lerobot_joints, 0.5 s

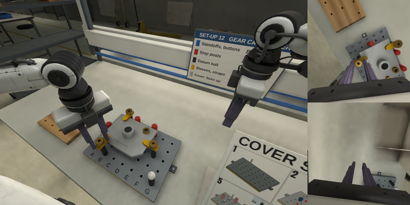R joints 107 22 -100 83 -74 89 -21, 502 -89 168, 0 0 -100, -99 16 0, 27. L joints 81 76 -76 136 92 -96 124, 309 287 108, 0 1 -100, 89 -45 0, 35. Torso joints 373. Base. Camera 148 31 499, 69 27 -67, 37 -93 0
{"right_j1.pos": 106.7, "right_j2.pos": 21.8, "right_j3.pos": -99.7, "right_j4.pos": 83.1, "right_j5.pos": -74.4, "right_j6.pos": 88.7, "right_j7.pos": -21.0, "right_grip.pos": 21, "left_j1.pos": 80.9, "left_j2.pos": 75.6, "left_j3.pos": -75.5, "left_j4.pos": 136.5, "left_j5.pos": 92.4, "left_j6.pos": -95.8, "left_j7.pos": 124.2, "left_grip.pos": 27, "t1.pos": 372.9, "forward.pos": 0.0, "left.pos": 0.0, "turn_left.pos": 0.0}

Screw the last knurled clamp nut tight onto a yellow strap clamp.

{"right_j1.pos": 106.6, "right_j2.pos": 21.9, "right_j3.pos": -99.8, "right_j4.pos": 83.2, "right_j5.pos": -74.5, "right_j6.pos": 88.6, "right_j7.pos": -20.9, "right_grip.pos": 21, "left_j1.pos": 81.9, "left_j2.pos": 75.9, "left_j3.pos": -76.8, "left_j4.pos": 136.7, "left_j5.pos": 92.4, "left_j6.pos": -95.1, "left_j7.pos": 166.8, "left_grip.pos": 0, "t1.pos": 374.2, "forward.pos": 0.1, "left.pos": -0.1, "turn_left.pos": 0.0}
